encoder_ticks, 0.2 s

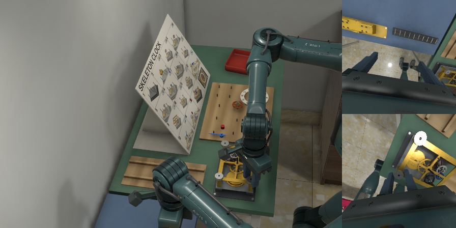R joints 94 9 -99 103 -88 81 -128, 361 37 76, 0 0 -100, 66 -76 0, 29. L joints 97 51 -88 85 94 -98 34, 515 307 173, 0 0 -100, 0 -100 0, 110. Torso joints 337. Base. Camera 323 913 1139, 21 -70 -68, -97 -22 -7
3120,2154,920,3222,1048,2970,596,29,3156,2629,1042,3016,3118,937,2439,110,337,0,0,2048

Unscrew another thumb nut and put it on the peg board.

3122,2153,916,3220,1051,2966,942,29,3155,2630,1041,3016,3117,939,2439,110,337,0,0,2048
